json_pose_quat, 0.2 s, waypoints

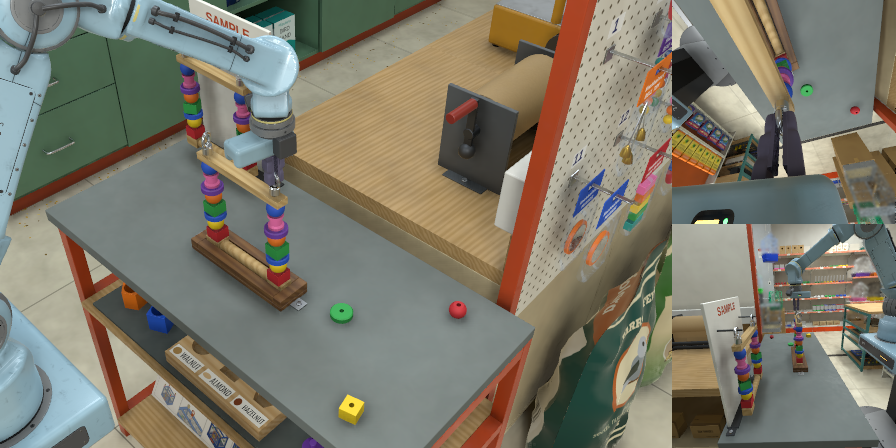R 564 -65 267, 0 0 -100, 98 -18 0, 5. Camera -66 -765 963, 57 51 -65, 68 -73 2
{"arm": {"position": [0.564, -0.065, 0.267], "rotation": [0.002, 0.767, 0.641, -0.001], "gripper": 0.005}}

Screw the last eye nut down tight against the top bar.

{"arm": {"position": [0.562, -0.070, 0.265], "rotation": [0.003, 0.963, 0.269, 0.000], "gripper": 0.001}}
